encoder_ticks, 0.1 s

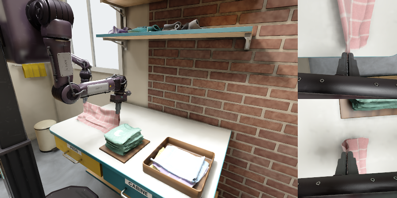R joints -3 -3 -1 94 -16 -101 -72, 402 -178 125, -16 0 -99, -99 0 16, 2. L joints 66 37 -103 88 -68 -11 50, 401 181 125, -15 0 -99, -99 0 15, 2. Torso joints 942. Base. Camera -250 -861 530, 79 53 -32, 56 -83 1
2015,2010,2035,3119,1861,903,1224,2,2803,2472,880,3045,1279,1921,2612,2,942,0,0,2048

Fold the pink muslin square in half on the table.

2077,2015,2035,3019,1865,928,1223,0,2793,2415,877,2927,1285,1960,2560,0,942,0,0,2048
